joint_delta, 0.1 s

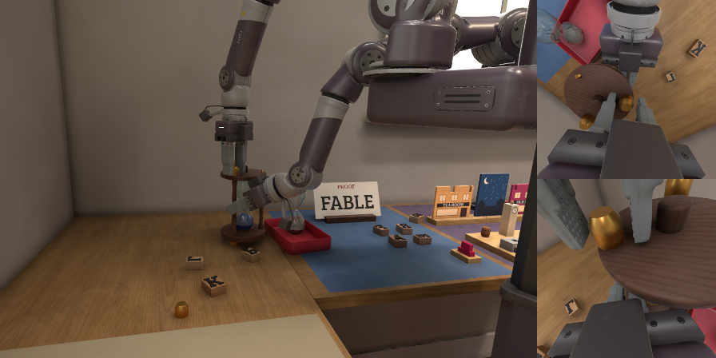R joints -56 93 7 62 40 -46 -14, 476 249 105, 79 36 -49, 41 -91 0, 12. L joints 8 42 32 80 0 26 -170, 478 249 209, 0 0 -100, -31 95 0, 38. Torso joints 907. Base. Camera -255 704 365, 77 -60 -21, -61 -79 3

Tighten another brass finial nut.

R502498500501497508504488 L504468496520501518511500 B500500500
